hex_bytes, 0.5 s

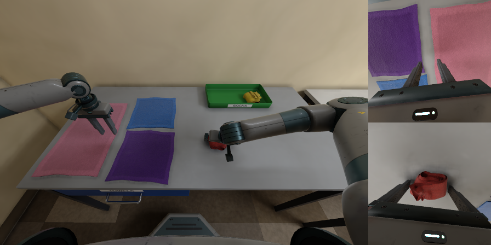R 184 603 397, 7 88 47, -99 0 15, 128. L -368 519 394, 0 100 0, -100 0 -1, 50. Base. Head 0 49. Camera 1421, 0 75 66, 100 0 0

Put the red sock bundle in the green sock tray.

80580680A8008008001408008008008008008009C4800800800800800
